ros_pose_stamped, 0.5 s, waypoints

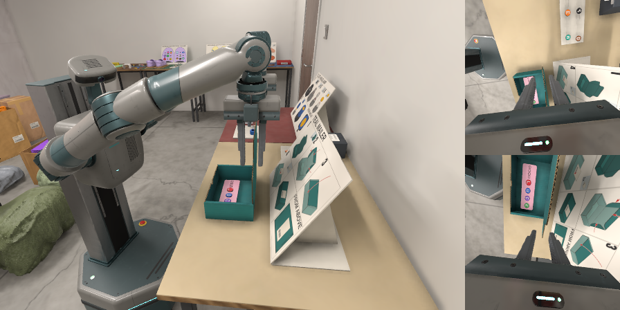R 739 -190 1048, 0 0 -100, 98 21 0, 34. L 681 79 1049, 0 -1 -100, 98 21 0, 36. Base. Camera 893 -749 1367, -31 83 -46, 94 33 -4
right_pose: {position: {x: 0.7392, y: -0.1897, z: 1.0479}, orientation: {x: -0.629, y: -0.778, z: 0.002, w: 0.002}}
right_gripper: {position: 0.0343}
left_pose: {position: {x: 0.6815, y: 0.0793, z: 1.0488}, orientation: {x: 0.630, y: 0.777, z: -0.003, w: 0.002}}
left_gripper: {position: 0.0358}
base: {forward: 0.0000, left: 0.0000, turn_left: 0.000}

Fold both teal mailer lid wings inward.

right_pose: {position: {x: 0.7404, y: -0.1908, z: 0.9963}, orientation: {x: -0.632, y: -0.775, z: 0.002, w: 0.002}}
right_gripper: {position: 0.0303}
left_pose: {position: {x: 0.6853, y: 0.0764, z: 0.9975}, orientation: {x: 0.630, y: 0.776, z: -0.001, w: 0.001}}
left_gripper: {position: 0.0299}
base: {forward: 0.0000, left: -0.0001, turn_left: 0.000}
